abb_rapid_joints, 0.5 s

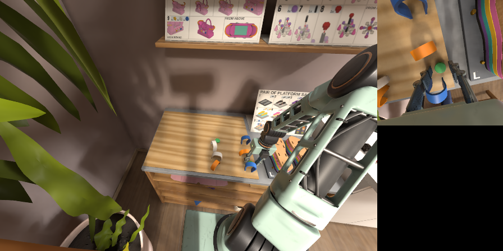R joints 37 38 14 119 -21 25 -6, 410 -177 33, 0 0 -100, -1 -100 0, 52. Torso joints 377. Base. Camera 0 144 715, 69 8 -72, 12 -99 0
MoveAbsJ [37.1,38.0,14.3,118.8,-21.0,25.4,-6.3], vmax, fine, tool0;
g_MoveTo 51.8;
Set_torso [376.9];
Set_base [0.0,0.0,0.0];

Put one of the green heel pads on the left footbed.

MoveAbsJ [37.1,38.0,14.3,118.8,-21.1,25.4,-6.5], vmax, fine, tool0;
g_MoveTo 0.0;
